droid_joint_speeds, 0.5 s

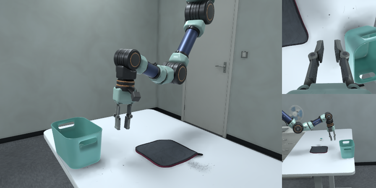R joints 35 33 78 -1 -105 -69, 446 -319 132, 9 -8 -99, 54 -83 12, 24. Torso joints 441. Base. Camera 1181 -188 420, -97 -8 -23, -9 100 0

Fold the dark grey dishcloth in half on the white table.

[-0.22, -0.13, -0.25, 0.03, 0.10, -0.02, 0.72, 0.000, 0.000, 0.000, 0.000]
